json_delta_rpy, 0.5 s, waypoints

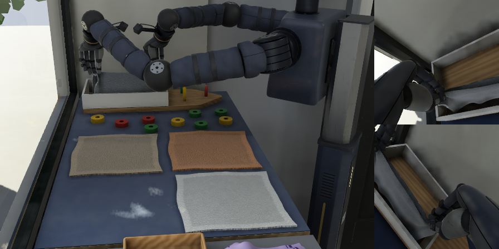R 542 175 1085, 1 2 -100, 87 -49 0, 0, tips 10 36 124, 21 49 125, 2 51 126, -13 47 121, -28 49 109. L 692 295 1085, -1 -1 -100, -79 61 0, 0, tips 18 -40 125, 22 -55 127, 4 -50 125, -12 -47 122, -28 -49 109. Base. Camera -388 1422 1544, 48 -78 -40, -85 -53 1

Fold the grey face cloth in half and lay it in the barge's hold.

{"right": {"position": {"x": 2.1, "y": -3.4, "z": -14.0}, "rotation": {"roll": 0.0, "pitch": 0.1, "yaw": -0.4}, "thumb": {"thumb_x": 8.0, "thumb_y": 32.0, "thumb_z": -14.0}, "index": {"index_x": -1.7, "index_y": -17.1, "index_z": -8.4}, "middle": {"middle_x": 1.9, "middle_y": -10.3, "middle_z": -5.4}, "ring": {"ring_x": 0.0, "ring_y": -0.2, "ring_z": -0.1}, "little": {"little_x": -0.2, "little_y": 0.0, "little_z": -0.2}}, "left": {"position": {"x": 2.1, "y": -3.4, "z": -14.0}, "rotation": {"roll": 0.1, "pitch": 0.1, "yaw": 0.3}, "thumb": {"thumb_x": 0.5, "thumb_y": -31.0, "thumb_z": -15.4}, "index": {"index_x": -2.4, "index_y": 19.4, "index_z": -8.1}, "middle": {"middle_x": 0.9, "middle_y": 7.7, "middle_z": -4.6}, "ring": {"ring_x": 0.0, "ring_y": 0.1, "ring_z": 0.0}, "little": {"little_x": 0.4, "little_y": 0.0, "little_z": -0.2}}}
